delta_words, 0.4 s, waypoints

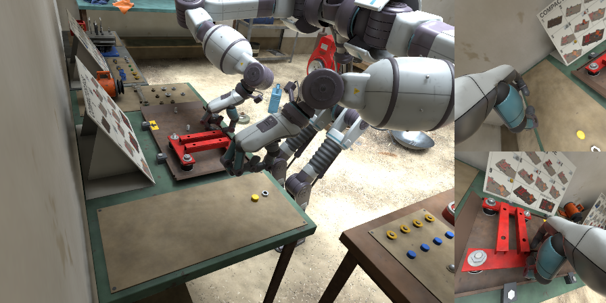R 32 558 926, 0 100 0, -100 0 3, 11, tips 24 35 133, 26 80 135, 9 54 93. L 101 434 539, -1 100 0, 93 0 37, 16, tips 24 -33 133, 26 -84 135, 9 -54 93. Base. Camera 608, 7 57 82, 99 -12 0

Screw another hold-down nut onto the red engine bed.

R left 4 away 32 tipaway 0 close 1t501501499i500500500m500500500 L left 1 up 1 away 1 close 1t500500500i500500500m500500499 B500500500
